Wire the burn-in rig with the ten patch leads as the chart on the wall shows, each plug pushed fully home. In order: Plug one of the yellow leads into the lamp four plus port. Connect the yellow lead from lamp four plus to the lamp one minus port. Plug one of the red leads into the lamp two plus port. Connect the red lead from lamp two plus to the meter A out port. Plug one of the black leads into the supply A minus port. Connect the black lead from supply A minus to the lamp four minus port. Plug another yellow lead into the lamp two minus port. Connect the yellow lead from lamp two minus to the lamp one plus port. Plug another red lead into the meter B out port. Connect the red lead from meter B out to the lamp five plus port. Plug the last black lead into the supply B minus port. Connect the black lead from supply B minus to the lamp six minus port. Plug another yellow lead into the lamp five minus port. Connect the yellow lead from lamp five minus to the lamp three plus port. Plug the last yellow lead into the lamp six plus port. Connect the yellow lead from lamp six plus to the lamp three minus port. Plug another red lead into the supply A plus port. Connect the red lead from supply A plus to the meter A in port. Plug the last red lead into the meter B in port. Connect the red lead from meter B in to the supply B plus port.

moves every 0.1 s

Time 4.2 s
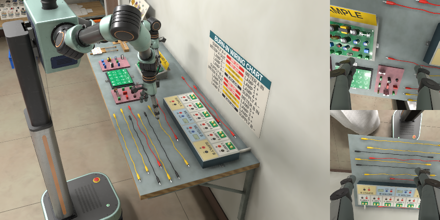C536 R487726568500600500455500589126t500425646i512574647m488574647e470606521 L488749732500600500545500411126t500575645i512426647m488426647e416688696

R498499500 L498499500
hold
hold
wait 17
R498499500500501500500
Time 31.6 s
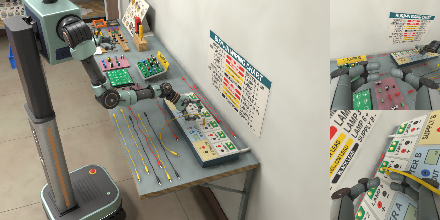C536 R550770613580558486450554432018t500482629i512517630m488517631e434720581 L431717712594533499499500400018t500518630i512483630m488483630e302710686

R463466488517517504500
R467476480524525507500
R473485476527530508500
R477490475526533507500
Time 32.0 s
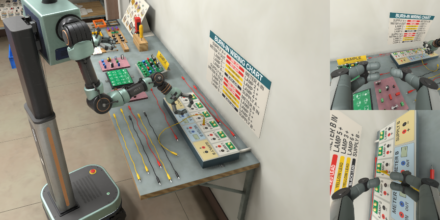C536 R534757606570569482429564470018t500482629i512517630m488517631e428721571 L431717712594533499499500400018t500518630i512483630m488483630e302710686

R479493475526536506500
R482496475524536505500
R483498475522537503500
R485500476520537502500
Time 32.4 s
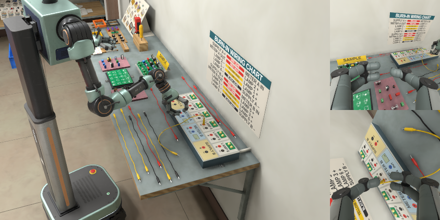C536 R525756596554581476425559531018t500482629i512517630m488517631e431718562 L431717712594533499499500400018t500518630i512483630m488483630e302710686

R486502477519539500500
R488503477519539498500
R489505478517539495500
R490507479516539493500
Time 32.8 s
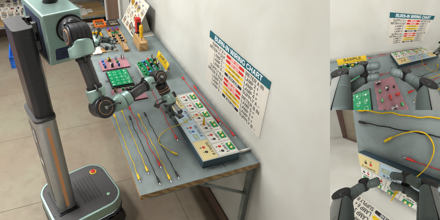C536 R520758587543586472459546579018t500482629i512517630m488517631e434714553 L431717712594533499499500400018t500518630i512483630m488483630e302710686

R490509480516539491500
R492510480515539489500
R493512481515538488500
R494515482515538486500
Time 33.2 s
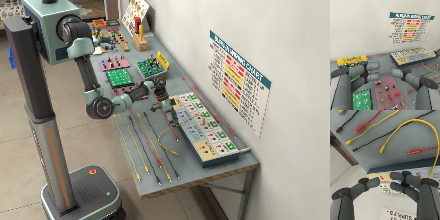C536 R517762579539587469514528595018t500482629i512517630m488517631e433712546 L431717712594533499499500400018t500518630i512483630m488483630e302710686

R495518483515537484500
R496520484515536483500
R496523485516535482500
R496527486515534482500
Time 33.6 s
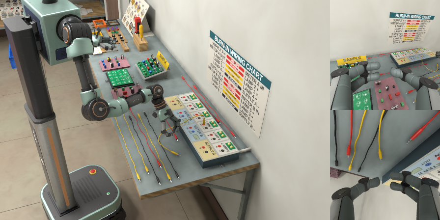C536 R515770573542584466559503581018t500482629i512517630m488517631e428711543 L431717712594533499499500400018t500518630i512483630m488483630e302710686

R496533487515531483500
R497536490513526485500
R499533494508515491500
R500528498503506496500
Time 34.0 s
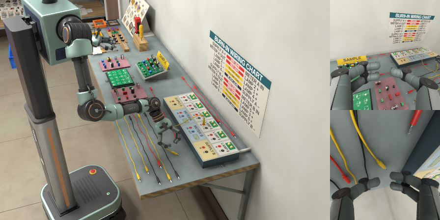C536 R514785567546581464584473547018t500482629i512517630m488517631e424714547 L431717712594533499499500400018t500518630i512483630m488483630e302710686

R500516500
hold
hold
hold
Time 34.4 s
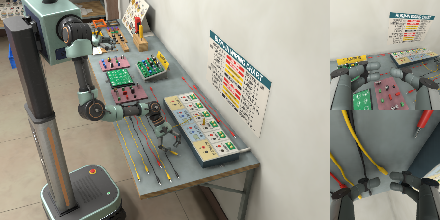C536 R515790568547581464584472547018t500482629i512517630m488517631e423716550 L431717712594533499499500400018t500518630i512483630m488483630e302710686

hold
hold
R500499500
R501499499
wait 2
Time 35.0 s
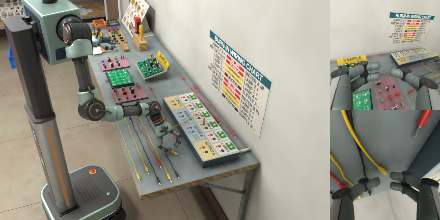C536 R515790567547581464584472547018t500482629i512517630m488517631e424715550 L431717712594533499499500400018t500518630i512483630m488483630e302710686

hold
R497507499500497500500
R495515497500495500500
R495516497500496500500
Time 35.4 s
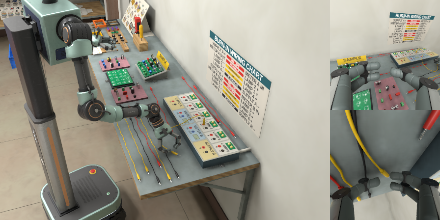C536 R514793567548581466582473550018t500482629i512517630m488517631e423716550 L431717712594533499499500400018t500518630i512483630m488483630e302710686

R498511499
R499508500
R500505500
R500504500t500504500i500496500m500496500
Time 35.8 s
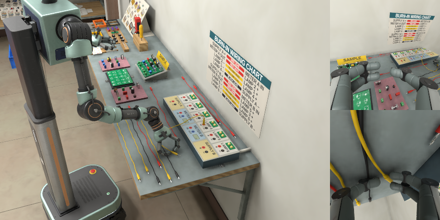C536 R514796566548581466581473551017t500483629i512517630m488517631e422716551 L431717712594533499499500400018t500518630i512483630m488483630e302710686

R500504500501500500500t500504501i500495500m500495500
Rt500504501m500495500
Rt500504501i500495500m500495500
Ri500495500m500495500
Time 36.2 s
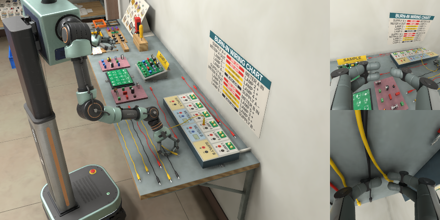C536 R513796566548581466582473551009t500485629i512512630m488512631e423716551 L430717712595533499499500400018t500518630i512483630m488483630e302710686

Rt500504500i500495500m500495500
Rt500505500i500495500m500495500
Ri500495500m500495500
Rt500505500m500495500
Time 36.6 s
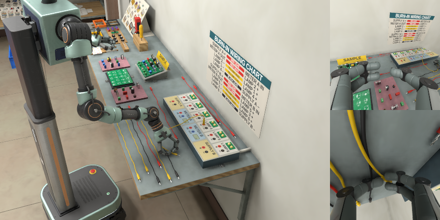C536 R514796566548581467581473551001t500489630i512507630m488506631e423716551 L431717712594533499499500400018t500518630i512483630m488483630e302710686

Rt500500499i500501501m500495500
Rt500504497i500498499m500498498
Rt500510493i500493496m500494495
Rt500515490i500488494m500490493
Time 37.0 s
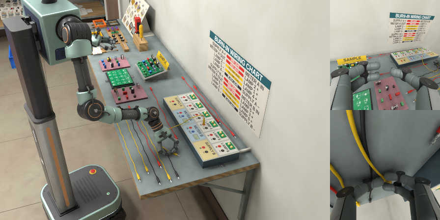C536 R514796566548581467581472551000t500490629i512507629m488501629e423716551 L431717712594533499499500400018t500518630i512483630m488483630e302710686

Rt500516489i500487493m500490493
R499501500t500513491m500492495
R498496500
R498490500t500513491i500487494
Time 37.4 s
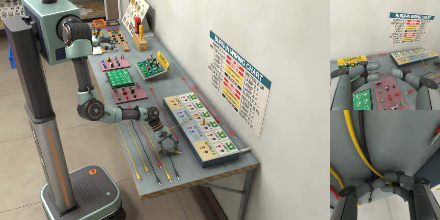C536 R514796567548581467581472551000t500493628i512506629m488498627e422716551 L431717712594533499499500400018t500518630i512483630m488483630e302710686

R499483500t500512492i500488494m500494496
R500478500t500509494i500491496m500496498
R499478500t500506497i500493498m500498500
R499482500
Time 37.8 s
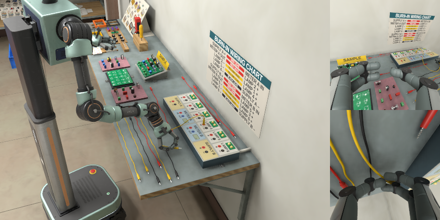C536 R514788567548581467581472551000t500493629i512506630m488499628e422714546 L431717712594533499499500400018t500518630i512483630m488483630e302710686

R500489499
Rm500497498
hold
hold
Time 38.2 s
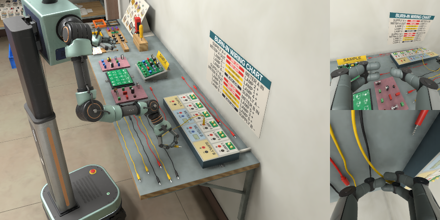C536 R514786566548581467581472551000t500492629i512505631m488499629e423713545 L431717712594533499499500400018t500518630i512483630m488483630e302710686

R499485502
R499470506
R501458514
R502453523502501501500t500509494i500491495m500496497
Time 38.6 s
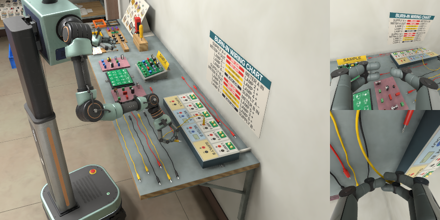C536 R514776569548581467581472551000t500492629i512505631m488499629e424711542 L431717712594533499499500400018t500518630i512483630m488483630e302710686

R504452533511507502500t500510493i500490494m500494496
R505457541520512504500t500512492i500489494m500493496
R507463546526516505500t500513491i500488493m500492495
R507469549530517506500t500514489i500486492m500491494
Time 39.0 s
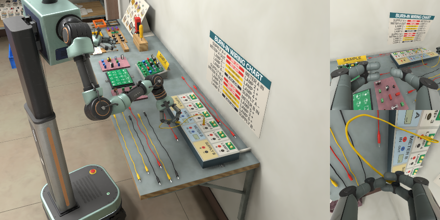C536 R516758586541589481589466531000t500493629i512505631m488498629e434709542 L431717712594533499499500400018t500518630i512483630m488483630e302710686

R507475550532518507500t500515488i500485491
R507480548531517507500
R508484549532517507500m500491494
R508488548532517507500
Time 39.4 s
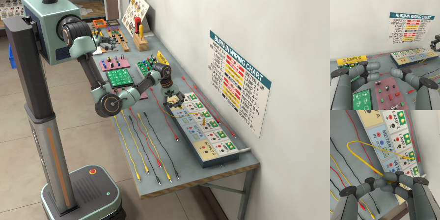C536 R520749607532594514595469493000t500493629i512505631m488497628e444707545 L431717712594533499499500400018t500518630i512483630m488483630e302710686

R508491547532517508500
R508494547532517508500
R509497547531517509500
R509500547531518509500
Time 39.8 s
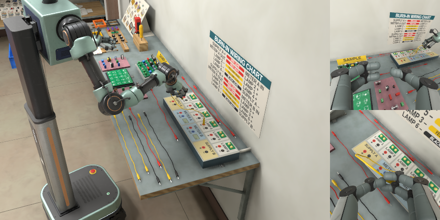C536 R523747628528584547591491460000t500493629i512505630m488497628e445709551 L431717712594533499499500400018t500518630i512483630m488483630e302710686

R509503547531518509500
R509507547531518510500
R510510546530518510500
R511515546529519511500
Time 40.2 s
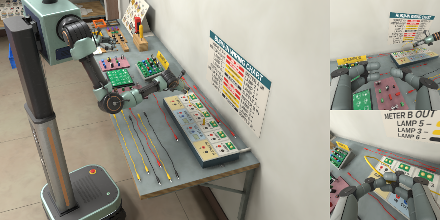C536 R528749648533562571577526442000t500493629i512505630m488497628e442715563 L431717712594533499499500400018t500518630i512483630m488483630e302710686

R512521545528519511500
R512527542526519511500
R510532535520515509500
R508535527514511506500
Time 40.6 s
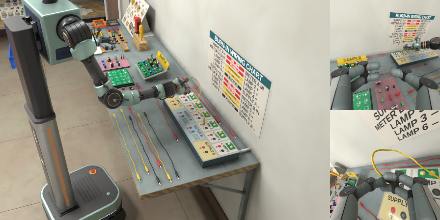C536 R534759666544540580556558440000t500493629i512505630m488497628e440718581 L431717712594533499499500400018t500518630i512483630m488483630e302710686

R505533516
R502526506502503500500
R501514501
R499505500t500512491i500488493m500494495
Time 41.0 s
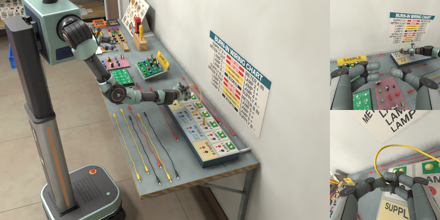C536 R536769670548535580551563441000t500493629i512505630m488497628e443717589 L431717712594533499499500400018t500518630i512483630m488483630e302710686

Rt500509494i500491495m500497497
Rt500507495i500492496m500498498
hold
Ri500492496m500497498
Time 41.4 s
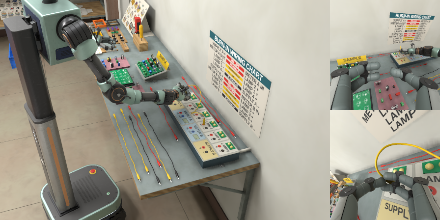C536 R536770670548536580551563441000t500493629i512505631m488498629e443717589 L431717712594533499499500400018t500518630i512483630m488483630e302710686

hold
R499501500501499499500
R499503501504499497500
R500505501504499496500
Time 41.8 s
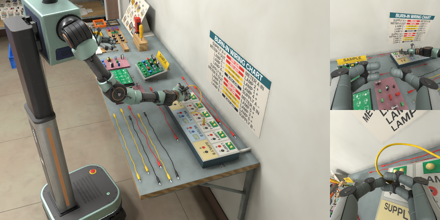C536 R536770671548533581552563443000t500493629i512505631m488498629e444717590 L431717712594533499499500400018t500518630i512483630m488483630e302710686

R500506500503500497500
R500506499
R499507499500500500500
R500505499
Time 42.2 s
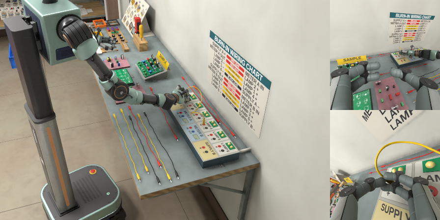C536 R536773671549530582554563445000t500493630i512505631m488498629e446715592 L431717712594533499499500400018t500518630i512483630m488483630e302710686

R500505499
R499505499t500508495
Rt500510493i500490495m500495497
Rt500512492i500489494m500494496
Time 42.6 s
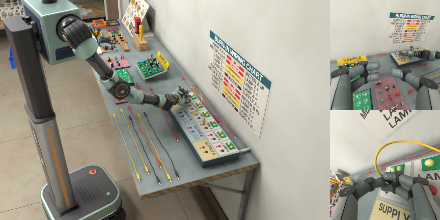C536 R536775671549530582554564445000t500493630i512505631m488498629e448714593 L431717712594533499499500400018t500518630i512483630m488483630e302710686

Rt500513491i500488493m500493495
Rt500515489i500487492m500492494
R499502499497500502500t500516488i500485491m500491493
R498502499492500505500
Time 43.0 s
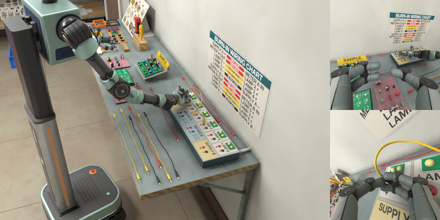C536 R536775671548531582554563444000t500493630i512505631m488497629e448715593 L431717712594533499499500400018t500518630i512483630m488483630e302710686

R498502498489500507500
R498502497487500507500
R499503497486500508500
R500502497486500508500
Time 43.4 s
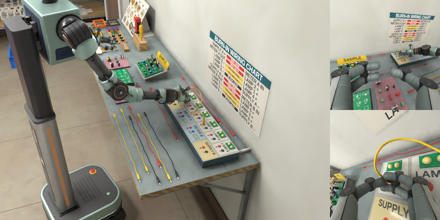C536 R536776671544549575548558434000t500493630i512505631m488497629e446716592 L431717712594533499499500400018t500518630i512483630m488483630e302710686

R500503496489501506500
R500507495
R499510495
R499513495499500501500
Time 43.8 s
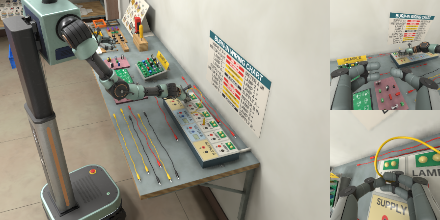C536 R536777671542558570545554429000t500493630i512504631m488497629e447715593 L430717712595533499499500400018t500518630i512483630m488483630e302710686

R499515495
R498515495
R498515496
hold
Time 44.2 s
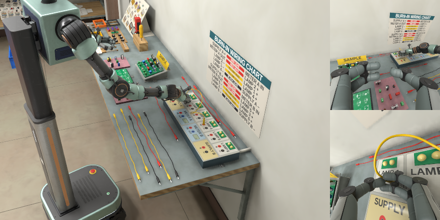C536 R536778670542558570544554429000t500492630i512504630m488496628e448714594 L430717712595533499499500400018t500518630i512483630m488483630e302710686

hold
hold
R499504498499500501500
R499499499500500500500i500487492m500493494
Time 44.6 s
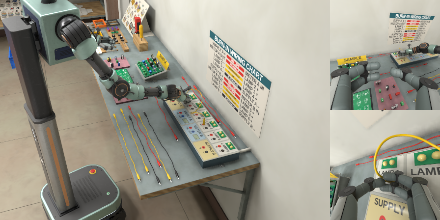C536 R536778670542558570544554429000t500492629i512504630m488496628e448714594 L430717712595533499499500400018t500518630i512483630m488483630e302710686

R500498499t500511492i500493495m500499497
R500498499t500499498i500504499m500511501
Rt500490501i500512500m500514501
Rt500489502i500513501m500517502
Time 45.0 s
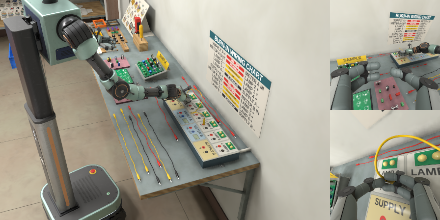C536 R536778670542558570544554428000t500490629i512508630m488504629e447715594 L431717712594533499499500400018t500518630i512483630m488483630e302710686

Rt500489502i500512501m500513502
Rt500496499i500505500
Ri500501500
Rt500501499i500499500
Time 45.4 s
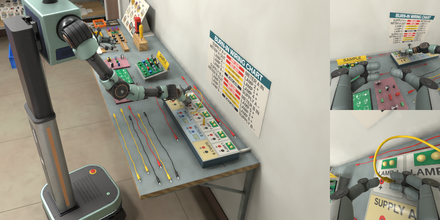C536 R537778670542558570544554428019t500481629i512518630m488517631e447715593 L431717712594533499499500400018t500518630i512483630m488483630e302710686

hold
R498498499
R498499498
R498499497
R498497496
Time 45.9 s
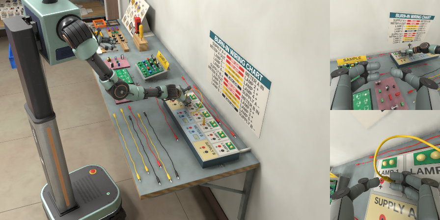C536 R536778670542558570544554428018t500482629i512517630m488517631e446715593 L431717712594533499499500400018t500518630i512483630m488483630e302710686

R496494494
R494485488
R492474480
R493463469498501500500
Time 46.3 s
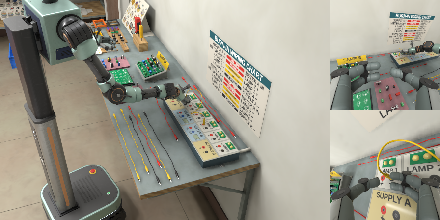C536 R534772665542558570544554428018t500482629i512517630m488517631e442718586 L431717712594533499499500400018t500518630i512483630m488483630e302710686

R495458460495502501500
R499461452487503501500
R502468446479506502500
R501480442473508503500
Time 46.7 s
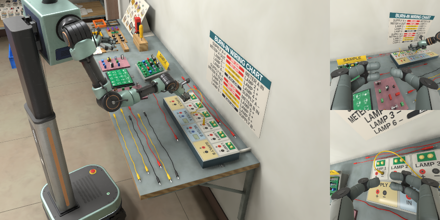C536 R533758648544567560541544420018t500482629i512517630m488517631e440717570 L431717712594533499498500400018t500518630i512483630m488483630e302710686

R498493440470509503500
R492506438469510503500
R488516440470510502500
R485525443473509502500
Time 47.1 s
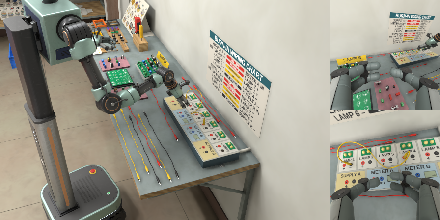C536 R531757623546586522528509404018t500482629i512517630m488517631e439716564 L431717712594533499499500400018t500518630i512483630m488483630e302710686

R483531448475507503500
R484535458479506503500
R486537468483505502500
R489534479489503501500
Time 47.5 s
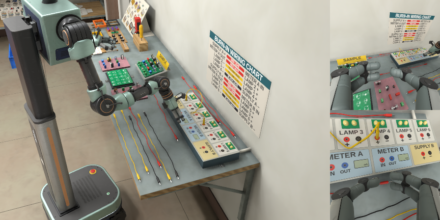C536 R525770602544589489519479404018t500482629i512517630m488517631e433719565 L431717712594533499499500400018t500518630i512483630m488483630e302710686

R493528488495501500500
R497516495498501500500
R498505498
R499499500
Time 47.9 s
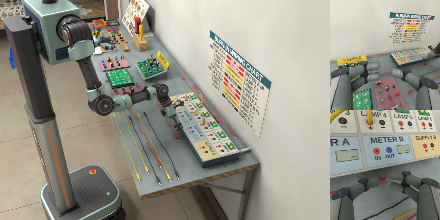C536 R522780598543588481517471406018t500482629i512517630m488517631e431719567 L431717712594533499499500400018t500518630i512483630m488483630e302710686

hold
R499500500
R499507500
R500515500
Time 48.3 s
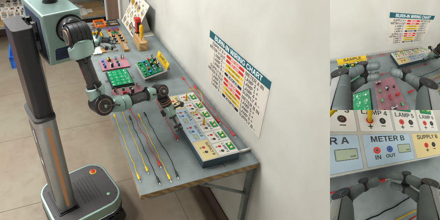C536 R522781598543588481517471406018t500482629i512517630m488517631e431720567 L431717712594533499499500400018t500518630i512483630m488483630e302710686

R500519500
R499518500
R499519500500499499500
R499519500
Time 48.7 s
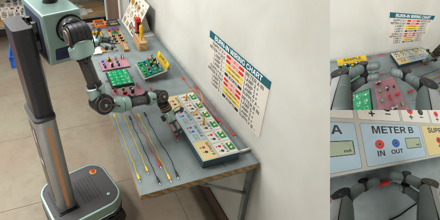C536 R523791598543588481517471406018t500482629i512517630m488517631e431720570 L431717712594533499499500400018t500518630i512483630m488483630e302710686

R499516499
R499512499
R499508500
R498505500
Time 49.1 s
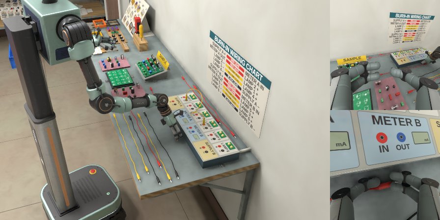C536 R523795598543588481517471406018t500482629i512517630m488517630e431720572 L431717712594533499499500400018t500518630i512483630m488483630e302710686

R490504497
R482504494
R479502493
R478501492m500499501
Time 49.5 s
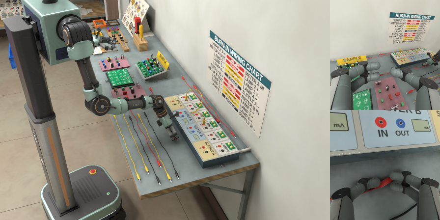C536 R517796596543588481517471406018t500482629i512517630m488517630e426721569 L431717712594533499499500400018t500518630i512483630m488483630e302710686

R477500492t500500501
R478499492
R486494495
R496486498
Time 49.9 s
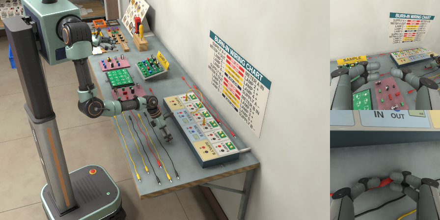C536 R509794594543588481517471406018t500482630i512517630m488517631e420721564 L431717712594533499499500400018t500518630i512483630m488483630e302710686

R500476500
R498472499
R498479499
hold
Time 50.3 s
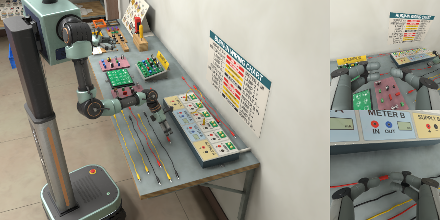C536 R509786594543588481517471406018t500482630i512517630m488517631e419720561 L431717712594533499499500400018t500518630i512483630m488483630e302710686

hold
hold
hold
hold
